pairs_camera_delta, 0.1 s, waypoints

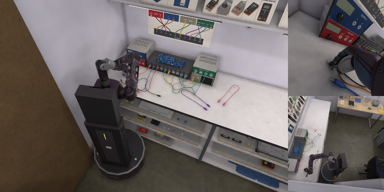R -184 -241 1946, 5 47 88, 84 -50 23, 6, tips 13 31 105, 17 50 106, 3 49 106, -11 47 102, -23 43 92. Base. Camera 2125, -3 -65 -76

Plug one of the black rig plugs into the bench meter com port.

position x=-2 y=-7 z=+1 rotation rx=-0.5 ry=-1.7 rz=-1.4 grip=-6 thumb thumb_x=+3 thumb_y=+26 thumb_z=-12 index index_x=+0 index_y=-17 index_z=-7 middle middle_x=+1 middle_y=-8 middle_z=-4 ring ring_x=+1 ring_y=-5 ring_z=-1 little little_x=+0 little_y=+0 little_z=+0 | base forward=+0 left=+1 turn_left=+0.0
